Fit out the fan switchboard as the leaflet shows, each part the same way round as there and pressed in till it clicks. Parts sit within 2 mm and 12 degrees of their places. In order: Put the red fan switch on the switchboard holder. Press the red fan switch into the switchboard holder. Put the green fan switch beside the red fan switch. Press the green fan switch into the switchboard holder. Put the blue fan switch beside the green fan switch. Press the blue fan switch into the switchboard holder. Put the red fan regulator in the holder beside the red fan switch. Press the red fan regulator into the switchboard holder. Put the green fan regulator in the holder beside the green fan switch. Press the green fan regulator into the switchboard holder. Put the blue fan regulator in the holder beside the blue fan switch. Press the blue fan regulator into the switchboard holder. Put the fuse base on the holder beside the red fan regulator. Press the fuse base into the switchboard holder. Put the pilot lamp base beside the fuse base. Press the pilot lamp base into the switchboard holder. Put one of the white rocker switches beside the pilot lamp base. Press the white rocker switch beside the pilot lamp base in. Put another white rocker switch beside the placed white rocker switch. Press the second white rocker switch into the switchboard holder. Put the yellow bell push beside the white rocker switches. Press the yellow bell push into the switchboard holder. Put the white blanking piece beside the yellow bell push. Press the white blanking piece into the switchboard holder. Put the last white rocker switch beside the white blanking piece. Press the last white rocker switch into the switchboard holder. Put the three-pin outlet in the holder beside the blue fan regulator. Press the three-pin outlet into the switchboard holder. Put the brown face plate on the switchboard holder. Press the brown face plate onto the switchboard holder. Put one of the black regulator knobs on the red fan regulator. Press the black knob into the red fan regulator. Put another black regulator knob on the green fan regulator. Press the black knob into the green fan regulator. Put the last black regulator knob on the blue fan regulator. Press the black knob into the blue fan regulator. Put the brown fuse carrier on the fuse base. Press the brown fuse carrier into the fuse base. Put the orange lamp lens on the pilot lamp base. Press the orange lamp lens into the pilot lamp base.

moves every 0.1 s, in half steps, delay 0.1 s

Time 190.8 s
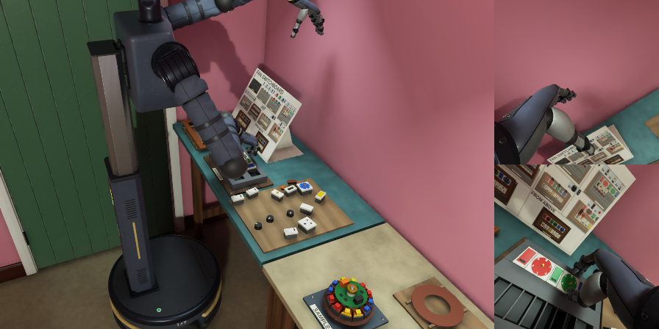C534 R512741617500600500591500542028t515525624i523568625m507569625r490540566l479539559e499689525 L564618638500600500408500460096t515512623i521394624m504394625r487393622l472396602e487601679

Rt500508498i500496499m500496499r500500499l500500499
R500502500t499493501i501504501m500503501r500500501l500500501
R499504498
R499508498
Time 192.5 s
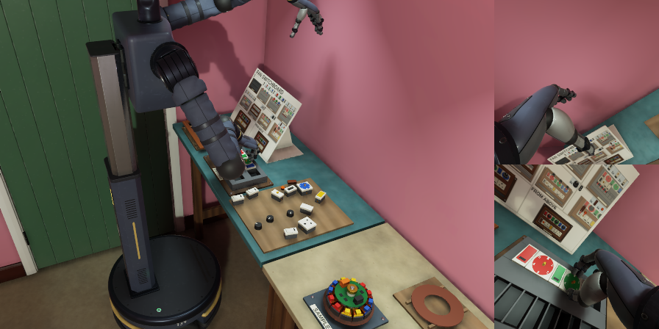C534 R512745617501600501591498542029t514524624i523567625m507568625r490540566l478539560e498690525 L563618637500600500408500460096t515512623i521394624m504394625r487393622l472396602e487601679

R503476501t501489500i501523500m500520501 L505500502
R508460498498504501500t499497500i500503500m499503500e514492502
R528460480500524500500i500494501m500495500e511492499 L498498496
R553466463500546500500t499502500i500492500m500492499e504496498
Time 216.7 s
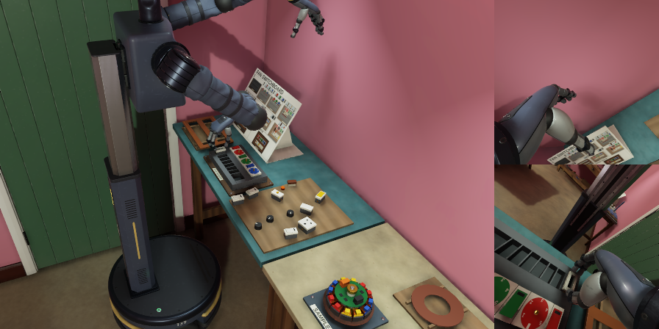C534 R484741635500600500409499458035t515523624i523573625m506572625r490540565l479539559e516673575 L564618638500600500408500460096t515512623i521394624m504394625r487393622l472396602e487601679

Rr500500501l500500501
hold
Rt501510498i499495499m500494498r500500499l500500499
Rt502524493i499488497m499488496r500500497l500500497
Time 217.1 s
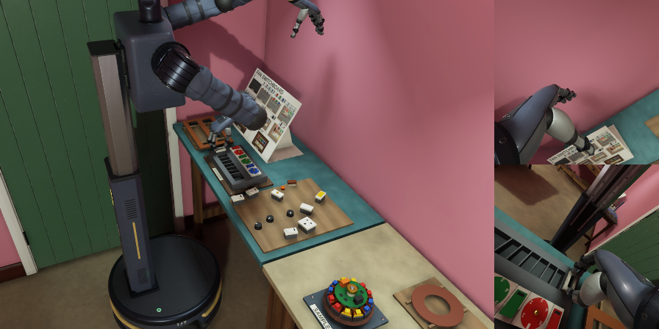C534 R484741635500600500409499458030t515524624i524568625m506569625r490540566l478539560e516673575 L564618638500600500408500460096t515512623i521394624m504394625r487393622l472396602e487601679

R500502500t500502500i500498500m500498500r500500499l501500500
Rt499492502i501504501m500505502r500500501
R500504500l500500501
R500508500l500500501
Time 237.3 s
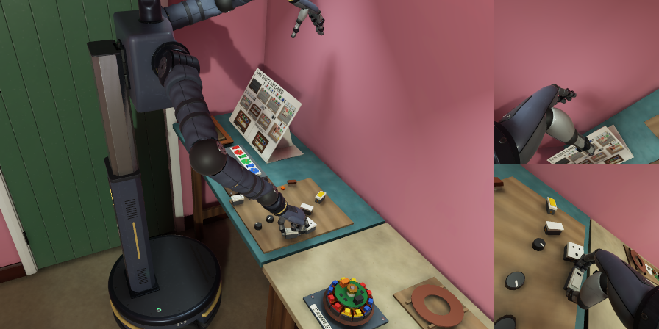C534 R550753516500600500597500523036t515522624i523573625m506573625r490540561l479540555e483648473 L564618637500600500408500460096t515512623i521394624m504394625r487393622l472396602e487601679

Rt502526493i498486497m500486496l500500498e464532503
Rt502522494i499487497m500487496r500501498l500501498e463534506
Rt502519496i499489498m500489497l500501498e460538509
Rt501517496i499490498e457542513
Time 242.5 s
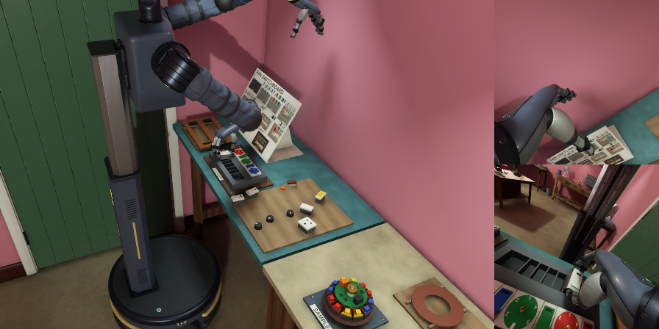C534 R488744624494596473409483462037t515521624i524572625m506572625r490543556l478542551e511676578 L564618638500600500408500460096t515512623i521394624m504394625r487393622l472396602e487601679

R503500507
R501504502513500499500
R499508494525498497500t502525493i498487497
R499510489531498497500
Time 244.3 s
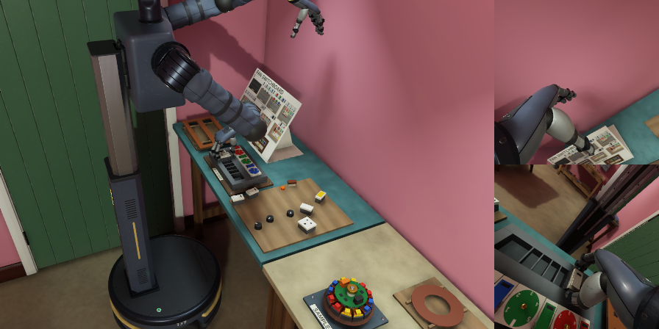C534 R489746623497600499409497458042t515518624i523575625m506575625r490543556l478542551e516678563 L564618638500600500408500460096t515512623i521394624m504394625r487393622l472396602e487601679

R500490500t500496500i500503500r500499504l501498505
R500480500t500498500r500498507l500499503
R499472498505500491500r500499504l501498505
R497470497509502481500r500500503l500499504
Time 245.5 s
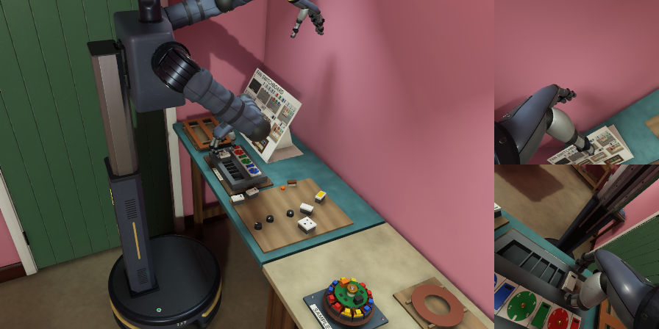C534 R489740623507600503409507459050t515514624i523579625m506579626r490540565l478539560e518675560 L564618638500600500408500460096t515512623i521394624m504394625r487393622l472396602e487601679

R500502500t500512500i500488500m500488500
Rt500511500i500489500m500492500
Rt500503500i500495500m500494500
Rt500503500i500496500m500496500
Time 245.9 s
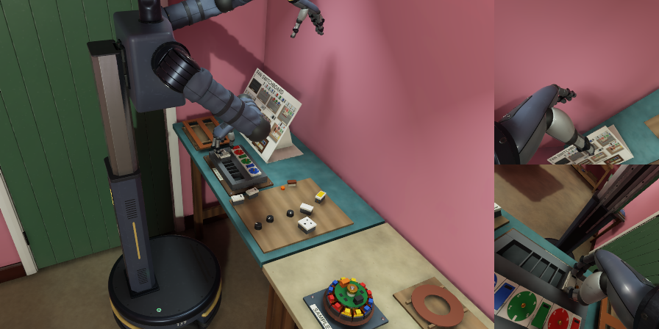C534 R489740623507600503409507459022t515528624i523564625m506566626r490540566l479539560e518675560 L564618638500600500408500460096t515512623i521394624m504394625r487393622l472396602e487601679

Rt500502499m500498499
Rt501514496i499493498m500494497r500500498l500500498
Rt500502499i500499499m500498499r500500499l501500500
Rt500510497i500495498m500494498r500500498l501500499
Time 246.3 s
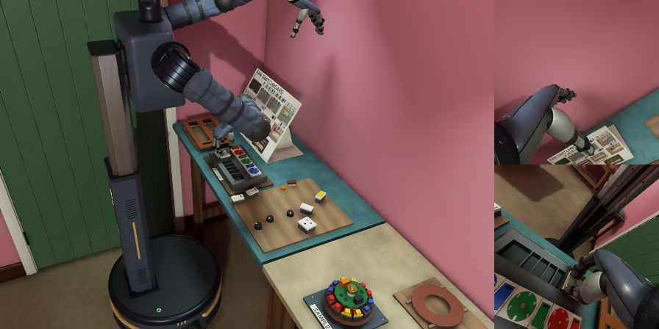C534 R489740623507600503409507459009t516536622i523559624m506560624r490540565l478539559e518675560 L564618638500600500408500460096t515512623i521394624m504394625r487393622l472396602e487601679

Rt499495502i501504501m500503501r500500501l500500501
Rt500501500i500500501m499500500r499500500l499500500
Rt499494503i500504502m500504502r500500501l500500501
Rt500496501
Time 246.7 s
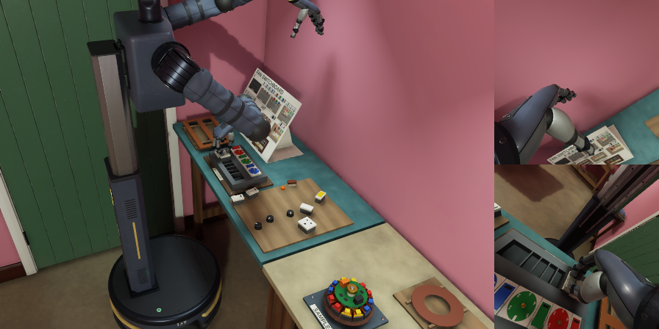C534 R489740623507600503409507459010t515535623i523560625m506560624r490540565l478539559e518675560 L564618638500600500408500460096t515512623i521394624m504394625r487393622l472396602e487601679

R498502501
hold
R500502500
R500504500
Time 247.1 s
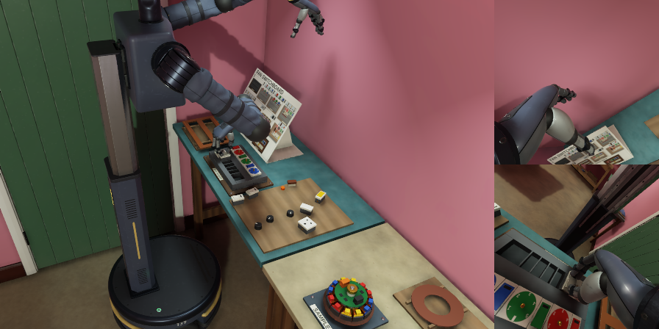C534 R489741623507600503409507459016t515531624i523562626m506562625r490540566l479539560e518676560 L564618638500600500408500460096t515512623i521394624m504394625r487393622l472396602e487601679

R500510500
R500518500
R500524500i501499499
R500526500
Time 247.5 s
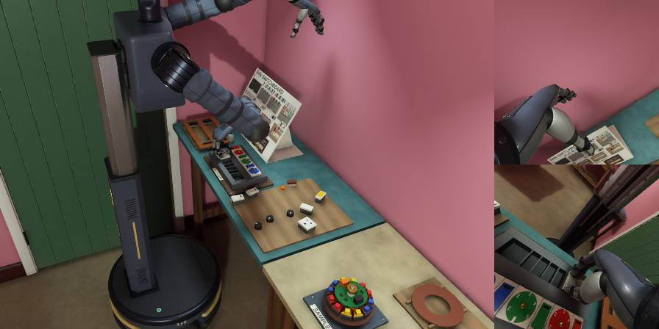C534 R489743623506600503409507459016t515531624i523562626m506562625r490540566l479539560e518676560 L564618637500600500408500460096t515512623i521394624m504394625r487393622l472396602e487601679

R502526499e497502503
R501530497
R502526499t500506499i499498500m500498500r500500499l500500499
Rt501513496i499496499m500495498r500500497l500500497
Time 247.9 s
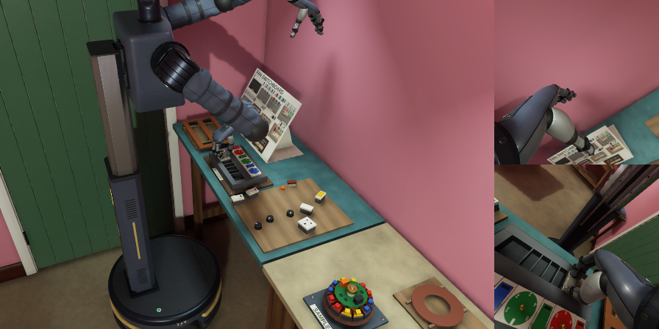C534 R488745623506600503409507459016t515530624i524561624m506561624r490540566l479539560e517676561 L564618637500600500408500460096t515512623i521394624m504394625r487393622l472396602e487601679

Rt502520494i498493498m499493497l501500497
Rt502519494r500500497
Rr500500497l501501498
R502518499t502515495i499494499m500501500l500500498
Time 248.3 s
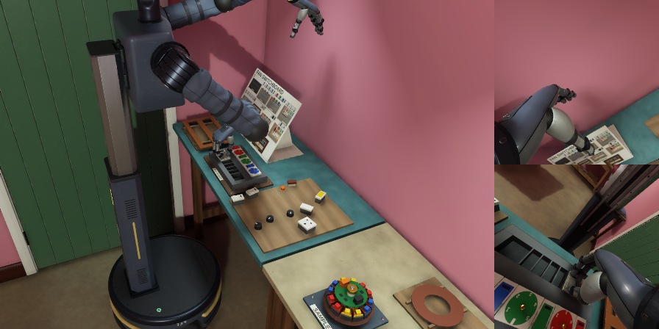C534 R488745623506600503409507459012t515531624i524562624m506554622r490540562l479539557e517676561 L564618637500600500408500460096t515512623i521394624m504394625r487393622l472396602e487601679

R502500499t501504499i500503501m501510503r500500501l500500501
R502484499t500489501i500513502m501521504
R499466498t500482501i500518501m501523503r500499503
R502460481i500514500r500500502l500500502
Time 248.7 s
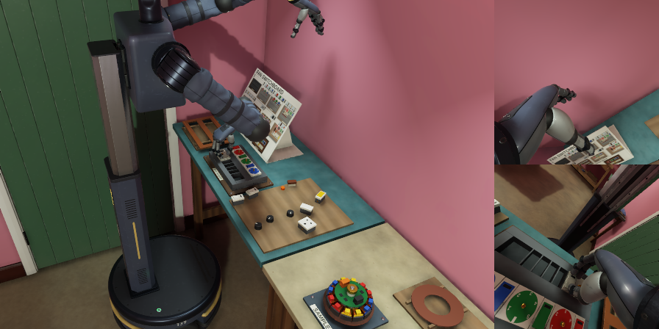C534 R489743623506600503409507459026t515528624i524569626m506569625r490540563l479539557e518676561 L565618638500600500408500460096t515512623i521394624m504394625r487393622l472396602e487601679

R513464446500498500500m500507500r500500502
R523472415499498503500l500500502
R530480396497498503500r500500502
R531490389497498503500
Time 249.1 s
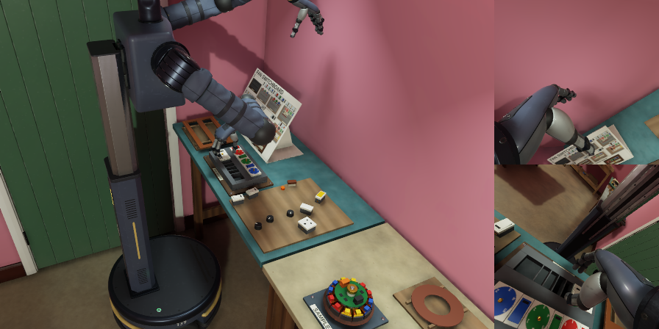C534 R492735610506600503410506458050t515514625i524579625m507580625r490540565l479539559e522673550 L564618638500600500408500460096t515512623i521394624m504394625r487393622l472396602e487601679

R529496390498496505500
R529502390
R529508390497498503500e495464403
R529518390497498503500
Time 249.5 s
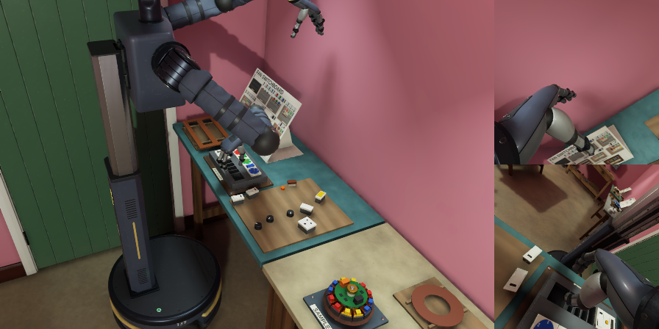C534 R499735585503600502410503456050t515514625i524579625m507580625r490540566l479539559e523667527 L564618638500600500408500460096t515512623i521394624m504394625r487393622l472396602e487601679

R531532394497496503500
R526538407
R518534433496498502500
R510522460
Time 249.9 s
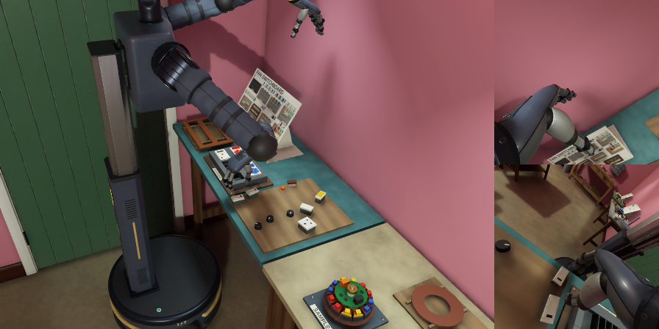C534 R505741564501600501411501454050t515514625i524579625m507580625r490540566l479539559e519661509 L564618637500600500408500460096t515512623i521394624m504394625r487393622l472396602e487601679

R503510483
R501502497500500500500
hold
R500500500
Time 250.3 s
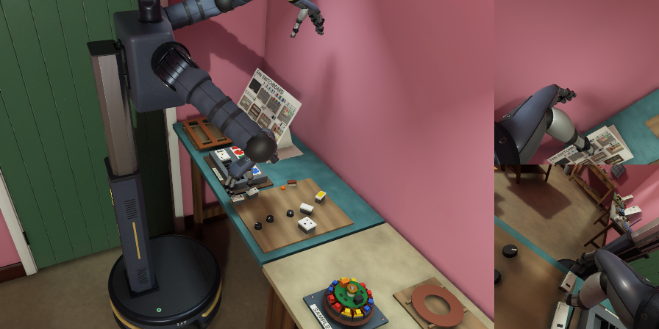C534 R505743560500600500411500454050t515514625i524579625m507580625r490540566l479539559e518660507 L564618638500600500408500460096t515512623i521394624m504394625r487393622l472396602e487601679

R501504497
R503514492
R503524492
R503532497
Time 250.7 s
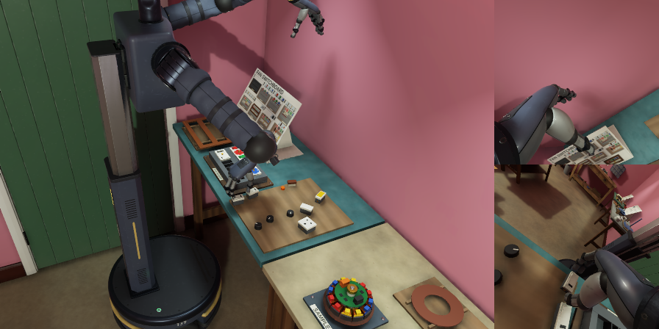C534 R506745559500600500411500454050t515514625i524579625m507580625r490540566l479539559e518660507 L564618637500600500408500460096t515512623i521394624m504394625r487393622l472396602e487601679

R502532499
R500528500
R499524503
R498514505
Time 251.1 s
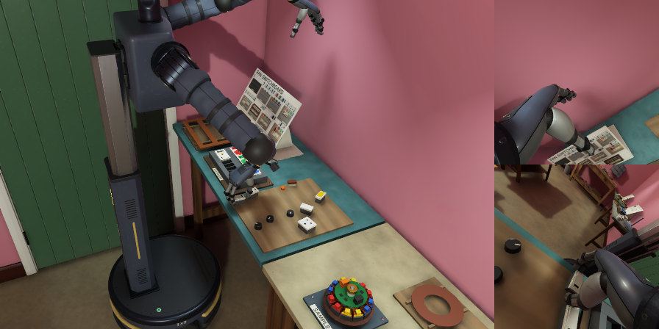C534 R506752559500600500411500454051t515514625i524579625m507580625r490540566l479539559e517663508 L564618638500600500408500460096t515512623i521394624m504394625r487393622l472396602e487601679

R497504508
R497500508
R496500506
hold
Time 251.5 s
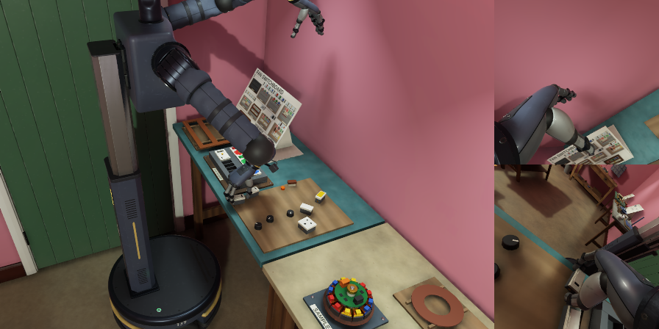C534 R506753560500600500411500454050t515514625i524579625m507580625r490540566l479539559e517664510 L564618637500600500408500460096t515512623i521394624m504394625r487393622l472396602e487601679

hold
hold
Rt500505500i500495500m500495500
hold
Rt500505500i500495500m500495500
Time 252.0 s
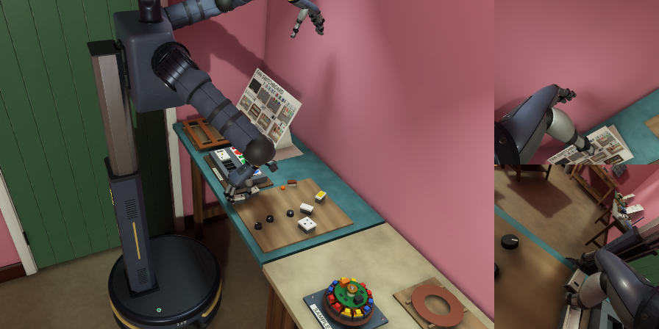C534 R505753561500600500411500454046t515516625i524577625m507577625r490540566l479539559e517665510 L564618637500600500408500460096t515512623i521394624m504394625r487393622l472396602e487601679

Rt500505500i500495500m500495500
Rm500495500
Rt501514497i499495499m500494498r500500499l500500499
Rt502529491i498488497m499487495r500500497l500500497
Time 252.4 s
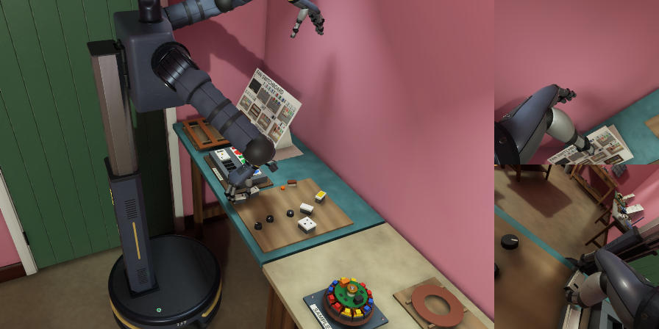C534 R505753561500600500411500454039t515519625i524572625m507573626r490540566l479539559e517665510 L564618638500600500408500460096t515512623i521394624m504394625r487393622l472396602e487601679

Rt504538485i498484495m499482492
R500492500t502532488i499488496m499480492r500500497
R500478500t501530490i499490498m500476492r500500497l501501498
R500462500t500525492i499493499m501480494l501501498
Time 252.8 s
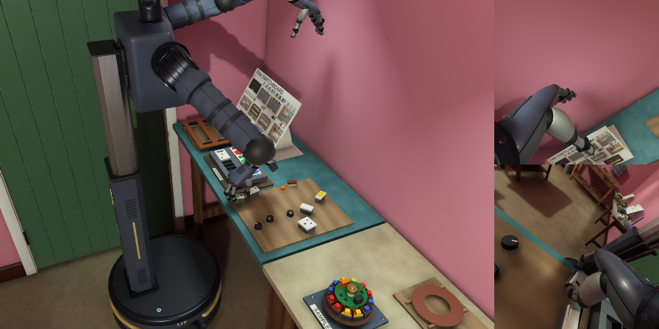C534 R505751560500600500411500454029t517527623i523564623m505576625r491540563l479539556e517664510 L564618638500600500408500460096t515512623i521394624m504394625r487393622l472396602e487601679

R498446501t499522494i499497500m501482495r500500497l501501498
R496446506500512500500t498516496i500499500m501485496r500500497l500500498
R494462520502536504500t498509498i500503501m500488497l500500498
R493476532502558505500t499506499i500504501m500489498r499501497l500500498e494488481
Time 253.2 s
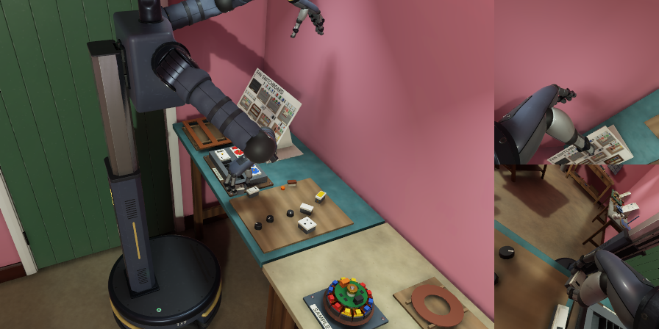C534 R505741562500600500408500460030t515526624i524565624m506576626r491540559l479540554e518660506 L564618638500600500408500460096t515512623i521394624m504394625r487393622l472396602e487601679

R491482539504568505500t499503499i500505501m500491498l500501498e489490476
R490482542506572504500t499502500i500505501m501492498e483490468
R487484543506576504500i500503500r500502500l500501500
R488486545506576504500t499507499i500499500m500490497
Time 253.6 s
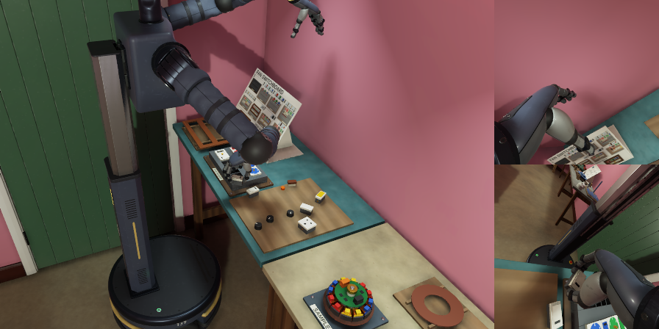C534 R503737570498600504401498510035t514522624i524570625m506575626r490541557l478541552e515658501 L564618638500600500408500460096t515512623i521394624m504394625r487393622l472396602e487601679

R488490545508574503500t500512497i499496499m500489497r500502500
R486494546509574500500t501515497i499495499m500488497r500501499l500500499
R486498546508576498500i499497499
R486500546508574498500t501516496i500496499m500487496
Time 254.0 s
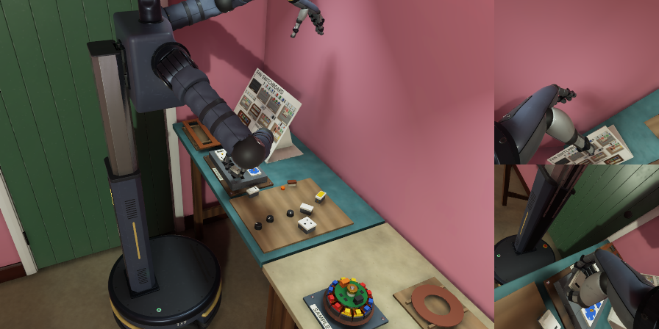C534 R500735581500600509421495562034t515523624i523568625m507574626r490543557l478542552e510657494 L564618637500600500408500460096t515512623i521394624m504394625r487393622l472396602e487601679

R488500545507570497500
R485498544507568497500t500515497i500497500e455530483
R483498545507566497500t500514497m499489497e430556486
R484500542506564495500t500513497i499499500e413572493
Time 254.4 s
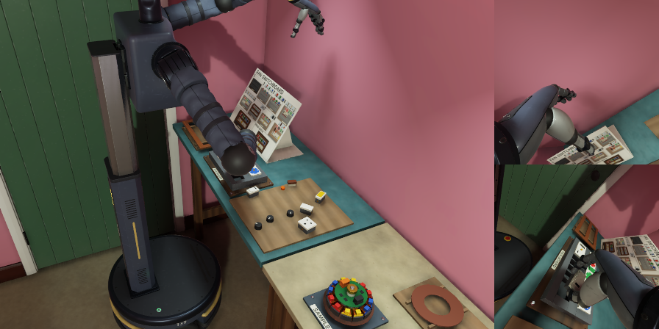C534 R498735590507599511463492592033t515523624i524567625m507574626r490543556l478542551e503660490 L564618638500600500408500460096t515512623i521394624m504394625r487393622l472396602e487601679

R485502544506564493500t500511498m499490498e396586508
R486502546506568493500t500509499i500501500m500491498e369598527
R487504548503574492500t499508499e344604549
R487506550502576490500t499507499i500501500m500492498e326598577
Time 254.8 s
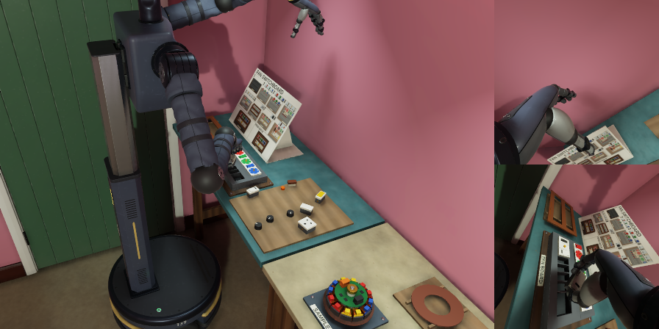C534 R495735600516598509511489599034t515523624i523568625m506574626r490543556l478542551e481678492 L564618637500600500408500460096t515512623i521394624m504394625r487393622l472396602e487601679

R487506550500576491500t499506499i500501500
R487508548498578492500t499505499i500502500m500493498l501500501
R487510548498578492500r500500501e361536629
R485510549496576491500i500501500r500499502l501499502e428526621
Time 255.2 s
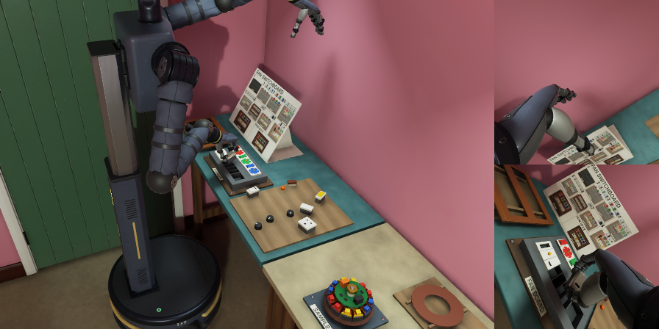C534 R493737610522597498562487577035t514522625i524569625m506574626r490543556l478542551e444695512 L564618637500600500408500460096t515512623i521394624m504394625r487393622l472396602e487601679

R489508544497562493500t500509498i500497499m500491497e477522599
R495506533499546494500t501513498i499495499m500489497r499500500l500500499e487512576
R498512519498526496500t501515497i499494499m500488496r499501498
R496520506t501517496m500487496
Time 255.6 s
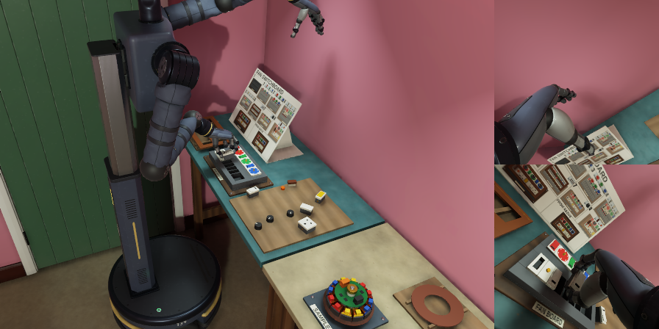C534 R491739618524596487587484546033t515522624i523567624m506574626r490542558l479541552e435699533 L564618638500600500408500460096t515512623i521394624m504394625r487393622l472396602e487601679

R497518499t500515497i500498500m500489497
Rt500513497i500499500m500490497
Rt500510498i500500499m500491498
R501500502t500508499i500501500
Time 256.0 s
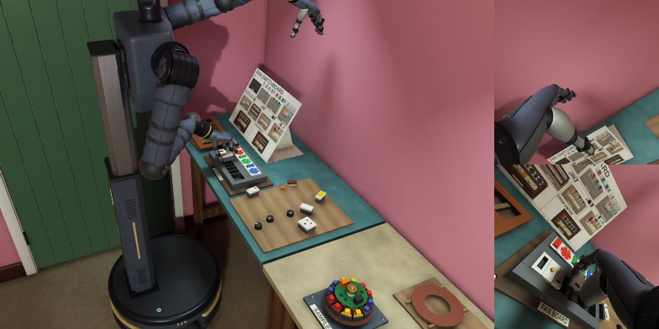C534 R491742618524596486588484545033t515523624i524567625m506574626r489543556l478541551e434699536 L564618637500600500408500460096t515512623i521394624m504394625r487393622l472396602e487601679

Rm500492498
R500490500t500509498i500499500m500490497
R500476500i500499500m500491497
R503476488501482502500t499508498i499500500
